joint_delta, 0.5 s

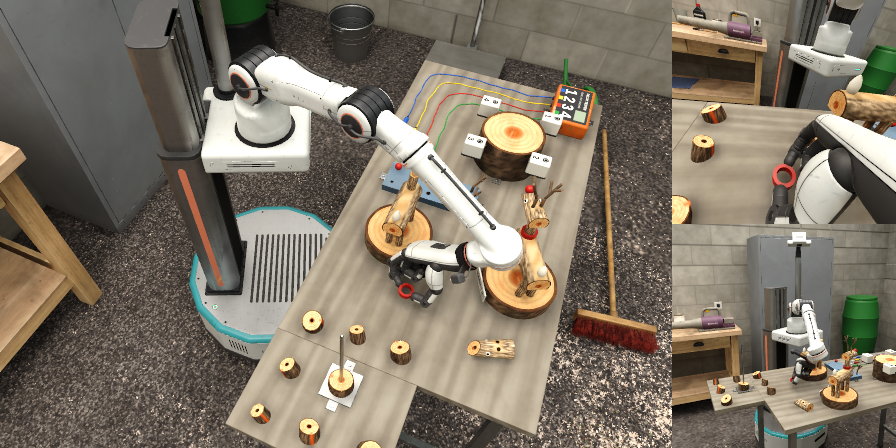R joints 41 73 45 -61 129 151, 428 -463 864, -31 -26 -92, -66 75 1, 18, tips 24 39 155, 24 93 156, 9 63 94, -14 59 84, -31 58 76. Torso joints 595. Base. Camera 244 -1112 2026, 1 60 -80, 100 -2 0

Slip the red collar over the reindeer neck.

R467306679438451399485t501505499i501496499m500501496r500501497l500501497 B500500500
